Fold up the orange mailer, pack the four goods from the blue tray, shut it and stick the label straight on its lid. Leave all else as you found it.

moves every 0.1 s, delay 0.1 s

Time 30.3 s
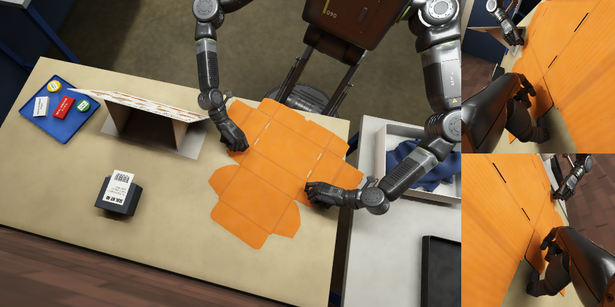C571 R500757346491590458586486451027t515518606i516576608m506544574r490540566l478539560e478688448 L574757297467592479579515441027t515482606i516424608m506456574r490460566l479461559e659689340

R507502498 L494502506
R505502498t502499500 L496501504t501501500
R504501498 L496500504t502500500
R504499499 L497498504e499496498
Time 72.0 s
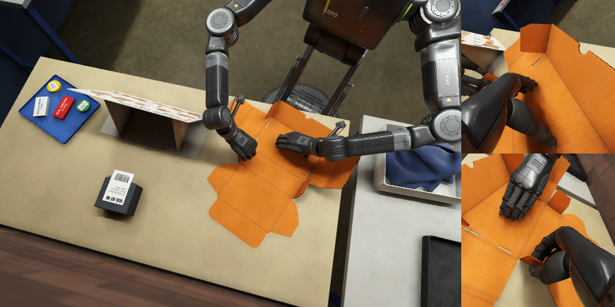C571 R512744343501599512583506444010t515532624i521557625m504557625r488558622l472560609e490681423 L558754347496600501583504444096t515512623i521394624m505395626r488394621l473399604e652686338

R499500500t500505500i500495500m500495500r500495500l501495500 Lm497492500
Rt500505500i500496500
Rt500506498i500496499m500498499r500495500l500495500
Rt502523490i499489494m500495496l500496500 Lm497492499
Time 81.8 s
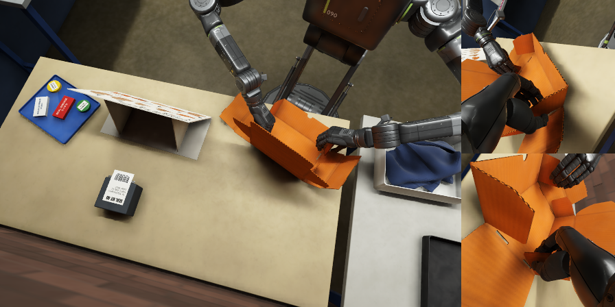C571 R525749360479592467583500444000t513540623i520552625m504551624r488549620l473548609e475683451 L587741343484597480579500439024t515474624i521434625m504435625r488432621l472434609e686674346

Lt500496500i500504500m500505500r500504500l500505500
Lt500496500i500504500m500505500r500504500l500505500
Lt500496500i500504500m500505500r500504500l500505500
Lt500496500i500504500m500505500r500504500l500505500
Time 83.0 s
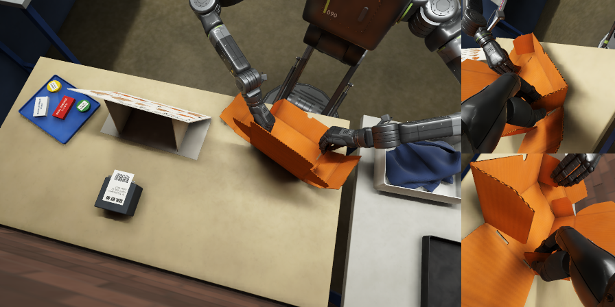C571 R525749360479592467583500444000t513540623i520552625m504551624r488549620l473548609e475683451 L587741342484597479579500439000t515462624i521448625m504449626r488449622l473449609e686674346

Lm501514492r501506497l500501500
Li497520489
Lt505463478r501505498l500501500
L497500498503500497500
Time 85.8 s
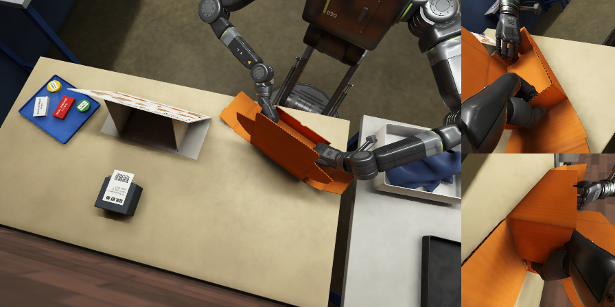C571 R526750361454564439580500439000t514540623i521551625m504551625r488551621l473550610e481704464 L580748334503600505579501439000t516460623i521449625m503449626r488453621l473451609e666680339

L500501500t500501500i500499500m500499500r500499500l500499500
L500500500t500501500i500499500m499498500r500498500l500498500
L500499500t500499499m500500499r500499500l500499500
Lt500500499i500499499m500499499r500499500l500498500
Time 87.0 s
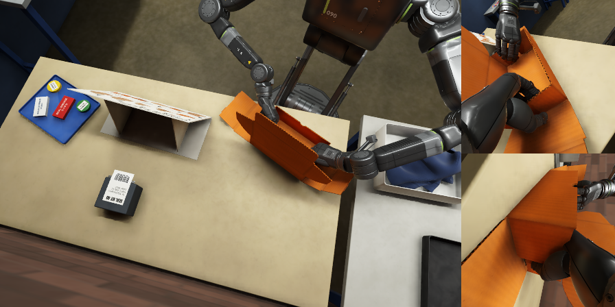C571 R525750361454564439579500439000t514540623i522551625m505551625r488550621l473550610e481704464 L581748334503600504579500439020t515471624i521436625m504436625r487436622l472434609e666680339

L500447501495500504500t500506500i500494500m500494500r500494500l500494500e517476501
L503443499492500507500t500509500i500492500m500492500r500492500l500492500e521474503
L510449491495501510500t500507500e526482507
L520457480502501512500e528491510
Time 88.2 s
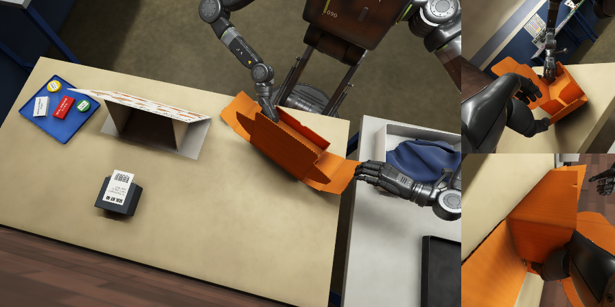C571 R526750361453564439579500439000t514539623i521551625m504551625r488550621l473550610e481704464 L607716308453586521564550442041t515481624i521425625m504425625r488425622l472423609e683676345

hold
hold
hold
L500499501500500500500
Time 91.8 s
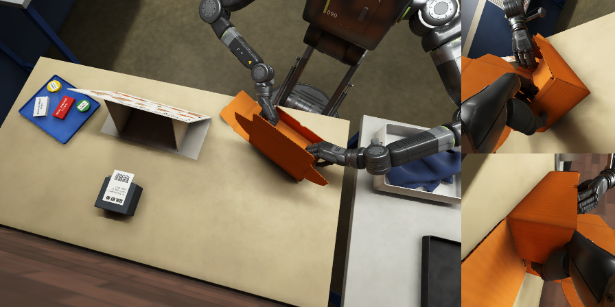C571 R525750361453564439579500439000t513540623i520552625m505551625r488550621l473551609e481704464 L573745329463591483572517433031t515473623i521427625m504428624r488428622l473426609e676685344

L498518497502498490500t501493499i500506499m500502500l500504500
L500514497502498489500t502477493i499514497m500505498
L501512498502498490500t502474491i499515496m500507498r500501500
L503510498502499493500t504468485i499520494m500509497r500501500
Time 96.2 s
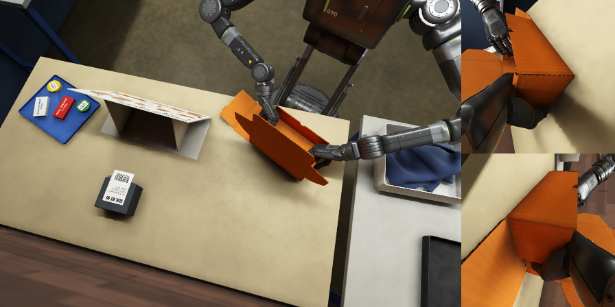C571 R526750361453564439579500439000t513540623i520552625m505551625r487549621l473551609e481704464 L573751326464581453579500439007t522463623i521441624m504440624r488440622l473439609e679683345

hold
Lm500502500
L504519499t499499498i500497500m500498500r500496500l500496500
L503510499t496507500i500493501m500494501r500492500l500491500
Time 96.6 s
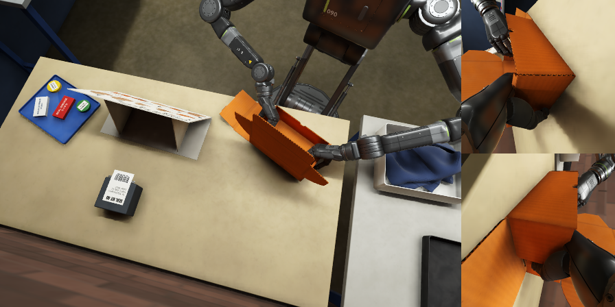C571 R526750361453564439579500439000t513540623i520552625m505551625r487550621l473551609e481704464 L573751326462580453579500438009t521465624i521441624m504440624r487439621l473439609e679684345

L503500499496501503500t495506500i500497501m500496501r500496500l500494500
L501489499500501500500t495510501i500494501m500493501r500494500l500493500
L500479499505500497500i500495501l500495501
L498472499509500493500i500496500m500496500
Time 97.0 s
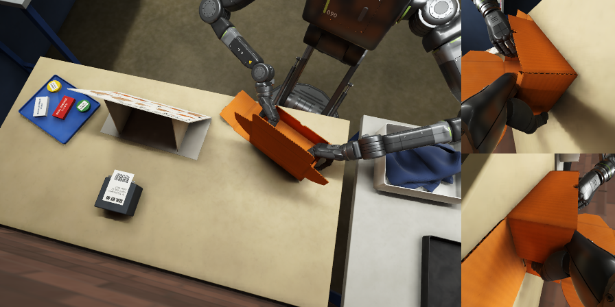C571 R526750361453564439579500439000t513540623i520552625m505550625r487549621l473551608e481704464 L573748326464581455578500438025t516473624i521433625m504433625r487432621l473430609e680683345

L499472501512500490500t499503500i500498500m500498500r501498500
L499472503514500489500t500504500i500497499m500497500r501497500l500497500
L499471505515500488500i500497500e484484490
L499473507515500488500t500506501i500494500m500494501r500494500l499494500
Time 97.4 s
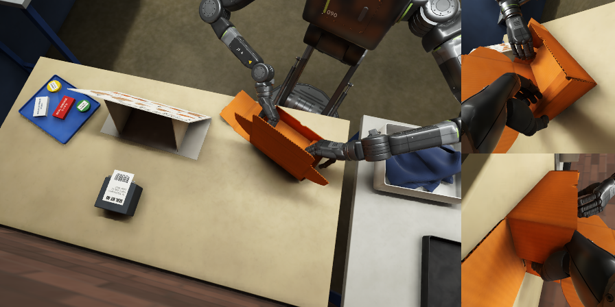C571 R526750361453563439579500439000t513540623i520552625m505551625r487549621l473551609e481704465 L574735328479594473578500438036t515478624i521427625m504428625r488427622l473425610e675676341

L497475510514501488500t500504500i500496500m500496500r500497500l499497500
L490481515513501489500t500508500i500494500m500492500r500492500l500493500
L482488519511500491500t500502500i500499500m500498500r500498500l500498500
Rm500486491r502493496 L474496523510500492500t500506500i500495500m500494500r500494500l500494500
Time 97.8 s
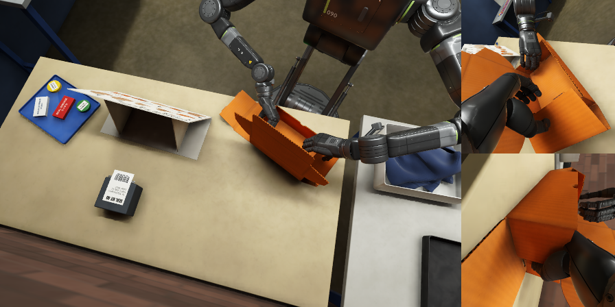C571 R526750361453563439579500439000t513540623i520552625m505551625r487549621l473551609e481704465 L572728333492599490578500437048t515485624i521421625m504422625r488421622l472419610e668672338

L470502525508500493500t500510500i500491500m500490500r500490500l500493500e464500493
L479503517505500495500t500512500i500489500m500488500r500488500l500489498
Rm499487492r501494496
hold
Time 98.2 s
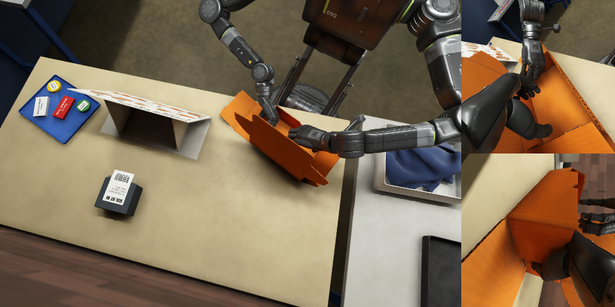C571 R526750361453563439579500439000t513540623i520552625m506550624r488549620l473551608e481704465 L562728341501600500578500437069t515495624i521411625m504411625r488410622l473410609e655672335

hold
Ri499480490m498488493r500495497 L511489492501500508500
L520479485503501514500
L526476481503502517500
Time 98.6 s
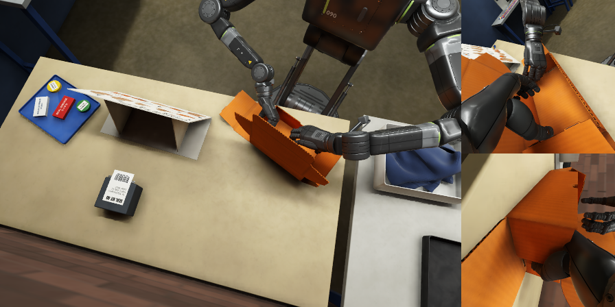C571 R526750361453563438579500439000t514539623i521552625m507551625r488550620l473551609e481704465 L565725339493600501578506437073t515497624i521409625m504409625r488409622l473411609e658673336

L526478481504502517500t500501500i500499500m500499500r500499500l499495498
L525484482506502516500
L523492483508502514500t500502500i500498500m500498500r500498500l499494498
L521499484509502513500t500502500i500497500m500497500r500498500e515509508
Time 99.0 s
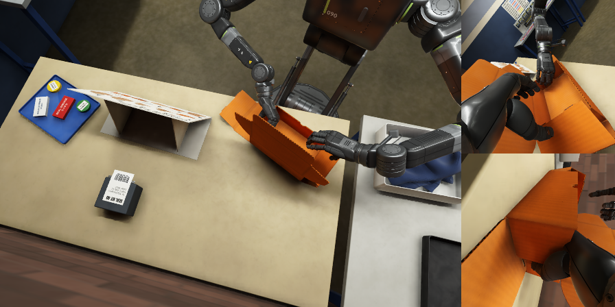C571 R526750361453563438579500439000t514539623i521552625m508551625r488550620l473551609e481704465 L575717332469595509571529436075t515498624i521409625m504409625r488408622l473410609e674675340

L520503484510502513500t500502500r500498500e511510507
L519506486511502513500t500503500i500497500m500497500r500497500l500497499
L516511488511502513500l500498499
L511523492510502512500e494530507
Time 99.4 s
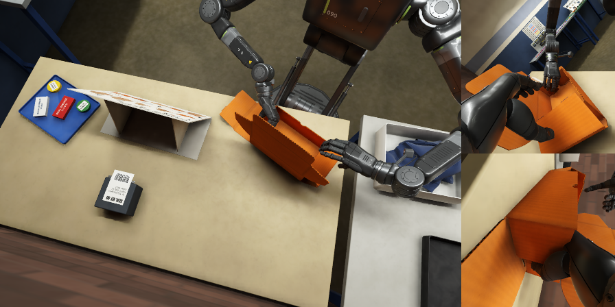C571 R526750361453563439579500439000t514539623i521552625m508551625r488550620l473551609e481704465 L584718326452584523562552440081t515501624i521405625m504405625r488405622l473405607e679680344

L506537496508502510500e486540508
L502547499508502508500e479545511
L498546501507502508500e474544512
L495527505505501505500e482529509
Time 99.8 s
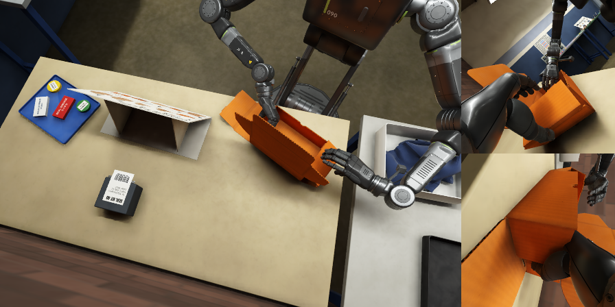C571 R526750361453563439579500439000t514539623i521552625m508551625r488550620l473551609e481704465 L586733324440572535551568446083t515502624i521404625m504405625r488404622l473405607e674695347

L492504507t500499500i500501500e495511505
Rt503536481m497487492 L491491507
L491490508t500497500i500502500m500503500r500503500l499501500
L491490507t500495501i500502500m500501500
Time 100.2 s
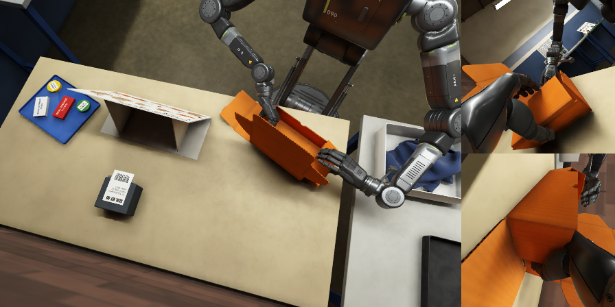C571 R526750361453563439579500439000t514539623i521552625m507551625r488550620l473551609e481704465 L583736327438569537548571448081t515501624i521405625m504405625r488404622l473405607e670703350

L491491507t500486501i500506501m500503500r500506500l500503501
Rt503536480m499486491 L490493507t501473500i499513501m500506500
L489494508t502470498i499515501m500508500
L488496509t503468494i500516499m500509499
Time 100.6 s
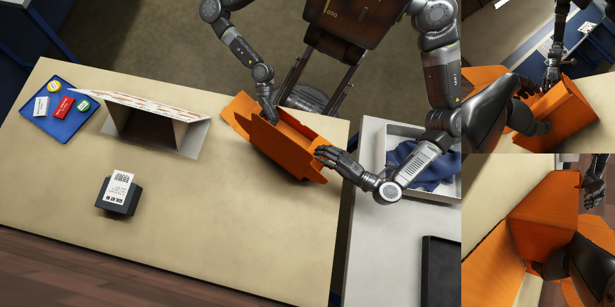C571 R526750361453563438579500439000t514540623i521552625m504550624r488549620l473551608e481704465 L579732330439570537549570448049t515479625i520418627m504411625r488410622l473412609e670703350

L489498508t501485497i500507500m500504500l499497499
L493499505t499519501i501497499m500505500r500509500l500508500
L496500503499500500500t498523502i500497500m500507501r500512500l499508500
L496503502494499496500t498522500i500498499m500506500r500509500l499504500
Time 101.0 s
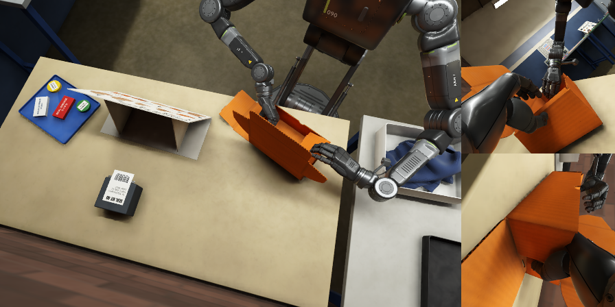C571 R526750361453563438579500439000t514540623i521552625m504550624r488549620l473551608e481704465 L576732332439570537549570448043t516478624i521423626m504418625r488415622l474416610e670703350

Rm501486490r501496498 L497505501489498492500t499506500i500503500m500502500r500501500l499497499
L497505501487497490500t500499500i500501500m500501500r500503500l500502500
L497505501487497490500t501489500i500504500m500502500r500507500l500509500
L497506501486497490500l500508500e508486495
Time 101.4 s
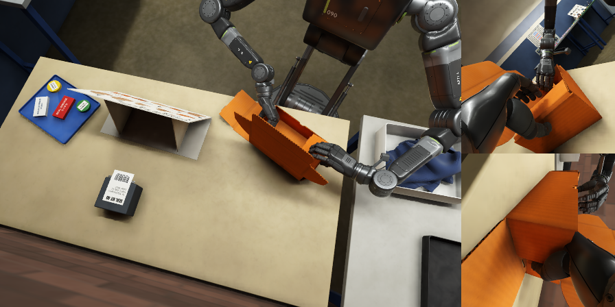C571 R526750361453563439579500439000t514540623i521552625m505550624r488549620l473551608e481704465 L575735332447581523558555440051t515489624i521424626m504422625r488422622l473419609e672701350

L497506501486497490500t500491499i500504499m500502499r500505500l500506500
L498505502485496494500t500493499i500504499m500503499r500504500l500504500
L498505503484496498500m500503500r500504500l500504500
L499506504484497500500i500503500
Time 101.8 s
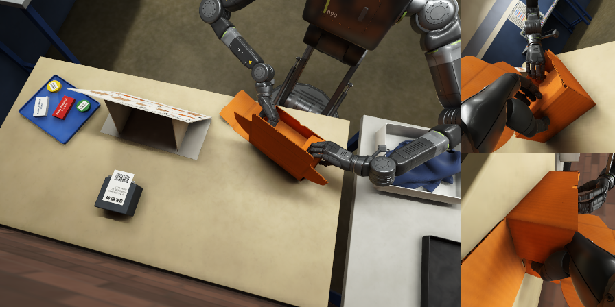C571 R526750361453563439579500439000t514540623i521552625m505550624r488549620l473551608e481704465 L575738332456590499567532433037t515479623i521428625m504426625r488430622l473428609e677695349

L500506503485497500500t500497500i500503500m500502500r500502500l500502500
L499504502490498500500t500496500i500504500m500502500r500502500l500502500
L499501501m500503500r500502500
Lt501496500i500503500r500502500l500502500
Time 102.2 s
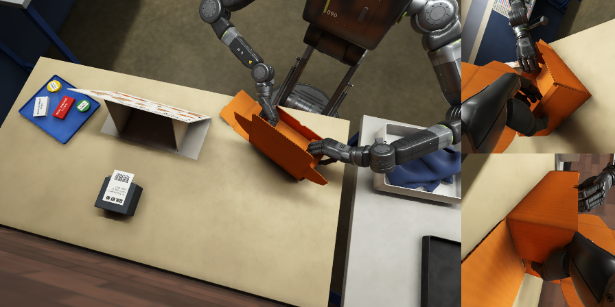C571 R526750361453563439579500439000t514540623i521552625m505550624r488549620l473551608e481704465 L575739332456589485569522431033t515477624i521431625m504428625r488432622l473430609e681694350

Lt501494500i500504500m500503500r500502500l500502500
L498501500500500500500t501495500
L496506497499499498500t500499500i500501500m500499500r500499500l500499500
L494512494499499496500m500499500r500499500l500499500
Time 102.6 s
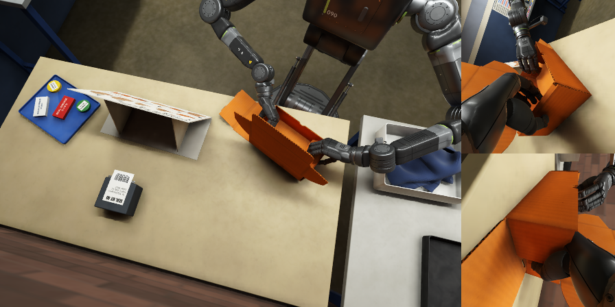C571 R526750361453563439579500439000t514540623i521552625m505550624r488549620l473551608e481704465 L575740332456589485569522431029t515476624i521432625m504431625r488435622l473432609e681694350

L492515492499498496500t500501500i500499500m500498500
L493516492500498495500t500500499i500501500m500501500r500501500l500501500
L495516495501498492500t500501500i500501500m500499500r500499500l500499500
L498516497501498490500t500498501i500501500m500502501
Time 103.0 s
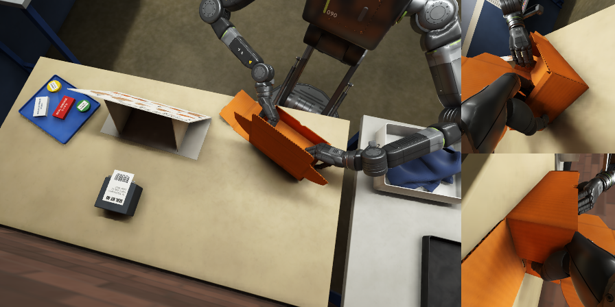C571 R526750361453563439579500439000t514540623i521552625m505550624r488549620l473551608e481704465 L573746329463591484572517433031t515476624i521430626m504430625r488434622l473432609e676696348

L500514499502498489500t500498500i500503499m500501500r500502500l500502500
L502511498502498490500t501488497i500508498m500503499
L502508498502499493500t502476492i500514496m500506497e493496496
L503505498t504466486i499519494m500509497r500506498
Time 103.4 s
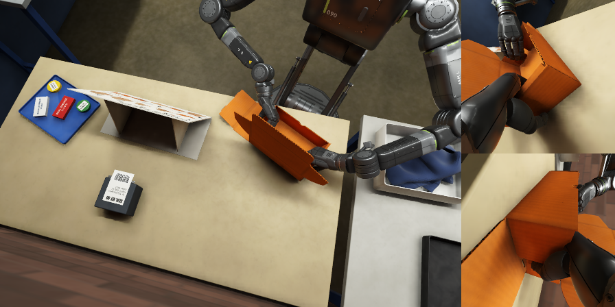C571 R526750361453563439579500439000t514540623i521552625m505550624r488549620l473551608e481704465 L573752328477596485576508435020t516469622i521435624m504432625r488435622l473433609e671696346

L501502499t503472486i499516494m500508497
Rt502536480i498479489r501497499 L499500501500500500500t503475487i499516494m500508498r500505499l500502500
Lt504475487i500518493m500507498l500505500
Lt504475487i500519493
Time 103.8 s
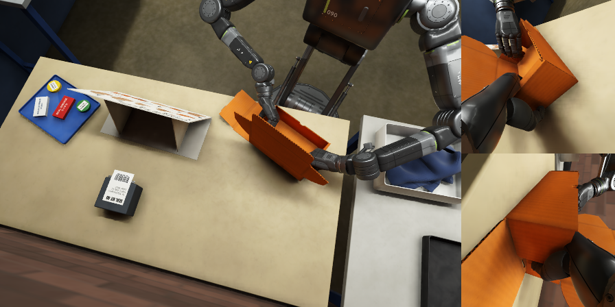C571 R526750361453563439579500439000t514540623i521552625m505550624r488550620l473551608e481704465 L574753327479597486576507435004t516458620i520440623m504439623r488439621l473435609e670695346

Lt504473486i499520493m501508498r500504499l500504500
Lt504472485l500503500
Lt504471485i500520492m500508498r501504499l500503500
Lt505470484i502520491m500508497r501504499l500503499
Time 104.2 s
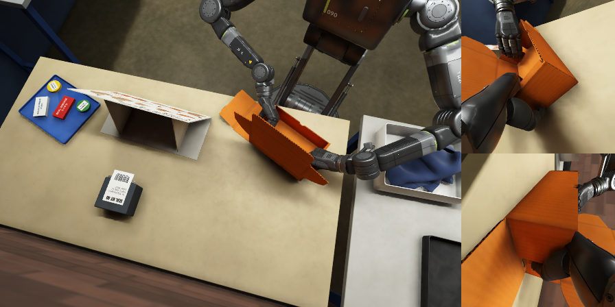C571 R525750361452563439579500439000t514539623i522552625m505550624r488550620l473551608e481704465 L574753328479597486576507435003t515459621i517442624m504441624r487440621l472439610e670695346

hold
L499501501499499501500
L499499501493499504500
L500498501487498508500
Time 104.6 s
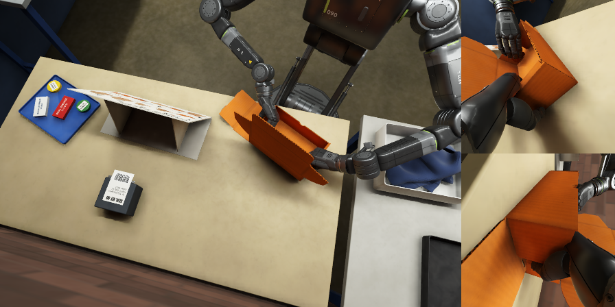C571 R525750361452563439579500439000t514539623i522552625m505550624r488550620l473551608e481704465 L574753328478596484576507435003t515459621i516442624m504441624r488440621l472440609e671695346

L500497501484498510500
L500496500483498511500t505472485i503519492
L500495500483498511500t505475488i503518493m500507497
L500496500484499511500t503477489i503516494m500506497l500501500
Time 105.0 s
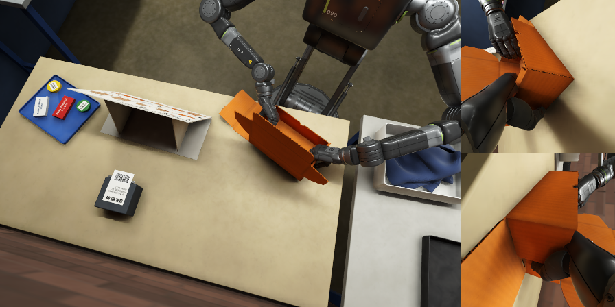C571 R526749361452562438579500439000t513539623i522552625m505550624r488549620l473551608e481704465 L574752328467587464577502436004t517460622i517442624m504441624r488440621l472440609e678694349

L499500498488500509500t501478490i503514494m500505497
L499506497492500507500t498481491i501512495m501504498r500501500
L499511497494500505500t496483492i500510496m500502498l500501500
L499515497t494484493i499508497m500502499
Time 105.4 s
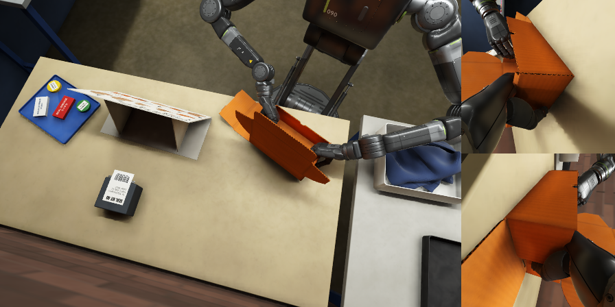C571 R526749361452562438579500439000t513539623i522552625m505550624r488550620l473551609e481705465 L574751327462580453578500437004t521461622i522443624m504442623r488441621l472441609e682695351

L500518497t497483493i499509496r500502499
L500520497t498480491i499511496m500503499r500503499l500502500
L501523497495502505500t498479491m500504499
L501525497t498483493i499509497m500503499r500502499l500501500
